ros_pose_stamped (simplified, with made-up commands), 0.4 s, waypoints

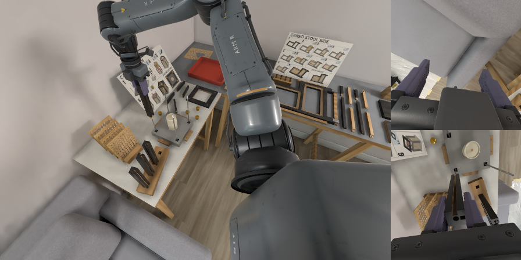R 435 -589 344, 0 1 -100, -92 39 0, 30. L 634 97 176, 0 0 -100, 0 -100 0, 94. Base. Head -86 55. Camera 165 -72 794, 4 -58 -82, -100 -7 0
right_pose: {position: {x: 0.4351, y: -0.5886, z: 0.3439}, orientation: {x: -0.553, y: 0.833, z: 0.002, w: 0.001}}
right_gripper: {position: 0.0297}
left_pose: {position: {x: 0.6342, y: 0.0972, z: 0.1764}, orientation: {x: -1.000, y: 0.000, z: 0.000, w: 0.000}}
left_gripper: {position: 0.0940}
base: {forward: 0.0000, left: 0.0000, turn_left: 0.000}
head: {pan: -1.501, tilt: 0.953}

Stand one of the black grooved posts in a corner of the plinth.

right_pose: {position: {x: 0.4347, y: -0.5885, z: 0.2578}, orientation: {x: -0.553, y: 0.833, z: 0.002, w: 0.002}}
right_gripper: {position: 0.0003}
left_pose: {position: {x: 0.6341, y: 0.0970, z: 0.1765}, orientation: {x: -1.000, y: 0.000, z: 0.000, w: 0.000}}
head: {pan: -1.499, tilt: 0.953}
